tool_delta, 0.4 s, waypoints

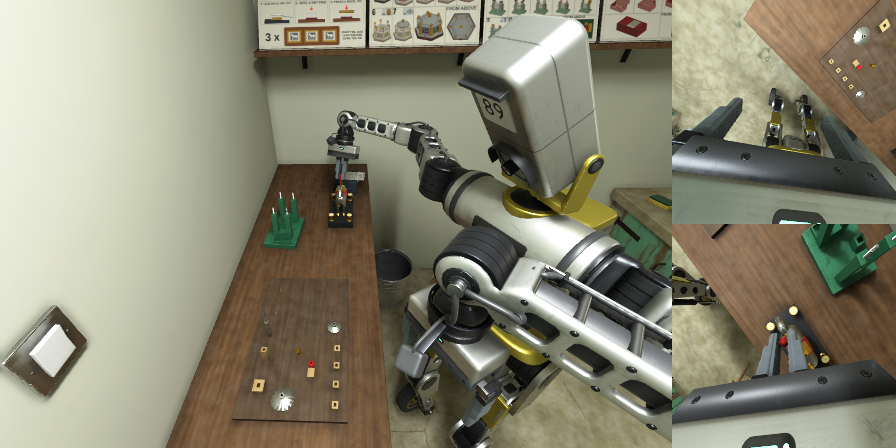R 2 595 1085, -15 94 -31, -91 0 42, 12. L 129 430 221, 0 100 0, -47 0 88, 110. Base. Camera 809, -2 61 80, 100 3 0

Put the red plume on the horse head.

R508496518501499500497 L500500500 B500500500
